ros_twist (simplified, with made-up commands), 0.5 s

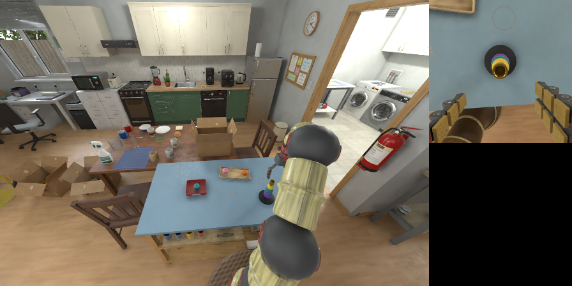R 340 -507 281, 0 0 -100, -49 -87 0, 102. Base. Camera 49 140 1000, 67 -42 -61, -53 -85 0

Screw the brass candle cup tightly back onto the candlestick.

twist: {linear: {x: -0.018, y: 0.009, z: 0.017}, angular: {x: 0.00, y: 0.00, z: 0.00}}
gripper: {position: 0.132}
cmd_vel: {linear: {x: 0.000, y: 0.000}, angular: {z: 0.000}}
